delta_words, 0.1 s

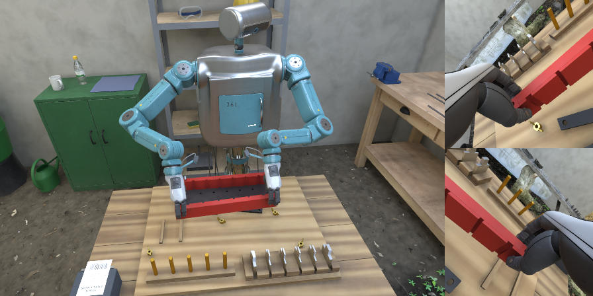R -166 751 718, -1 100 0, 15 0 -99, 17, tips 15 31 124, 21 62 125, 4 63 125. L 156 750 767, 0 100 -1, -15 1 99, 17, tips 15 -30 124, 21 -61 125, 4 -62 125. Base. Camera 1716, -2 56 83, 100 3 0

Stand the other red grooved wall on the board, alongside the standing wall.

R right 1 up 18 away 50 cw 2 close 15t502522492i499487495m500494497 L right 2 up 17 away 43 cw 1 close 15t502478493i499513495m501507497 B500500500
